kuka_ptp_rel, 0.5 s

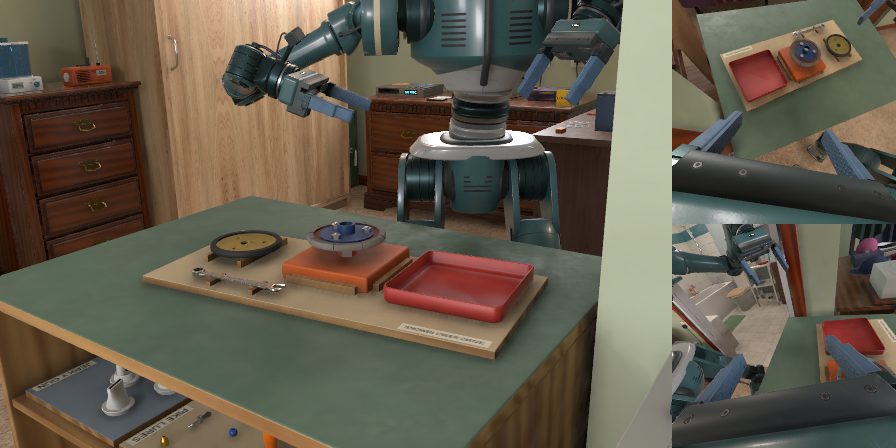R joints -4 65 7 114 -50 69 -66, 377 -242 246, 15 92 -36, 99 -17 -2, 110. L joints 60 41 -47 124 76 -84 -171, 423 70 270, 29 -53 -80, -89 -46 -1, 110. Torso joints 400. Base. Camera 1521 -134 396, -95 -12 -30, -12 99 -4

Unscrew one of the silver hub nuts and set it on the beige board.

L: PTP_REL {A1 0.08, A2 -0.38, A3 -0.18, A4 -0.10, A5 0.17, A6 0.03, A7 -0.40}
SET_base({forward 2.5, left -2.6, turn_left 0.92})
